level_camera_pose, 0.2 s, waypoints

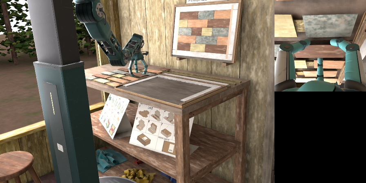R -28 426 1809, 0 100 0, 17 0 -99, 67, tips 0 -41 152, 36 21 152, -38 22 153. Base. Camera 452, -2 29 96, 100 8 0
R493606702500600500517500401067t500500500i500500500m500500500 B500500500

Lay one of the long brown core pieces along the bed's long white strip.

R497602698500600500517500401053t500503500i497498499m508495499
